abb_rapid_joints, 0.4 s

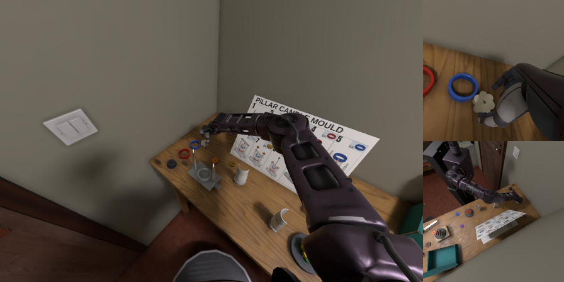R joints 86 17 -117 61 -97 28 -136, 649 -20 44, -5 18 -98, 97 25 0, 31, tips 12 9 104, 13 69 105, 5 36 62, -9 33 56, -18 33 50. Torso joints 689. Base. Camera 132 -9 571, 69 -6 -72, -9 -100 0
MoveAbsJ [86.2,16.7,-116.8,60.6,-96.8,27.8,-135.6], vmax, fine, tool0;
g_MoveTo 30.6;
Set_thumb [12.4,9.3,104.3];
Set_index [12.8,68.7,105.3];
Set_middle [5.4,36.4,62.2];
Set_ring [-8.6,33.4,55.6];
Set_little [-18.1,32.8,49.9];
Set_torso [688.7];
Set_base [0.0,0.0,0.0];

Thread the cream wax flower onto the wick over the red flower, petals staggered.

MoveAbsJ [81.6,13.8,-116.1,53.2,-95.5,25.6,-138.9], vmax, fine, tool0;
g_MoveTo 31.0;
Set_thumb [12.7,9.9,104.3];
Set_index [12.9,68.1,105.3];
Set_middle [5.4,36.4,62.3];
Set_ring [-8.6,33.3,55.6];
Set_little [-17.5,32.4,50.0];
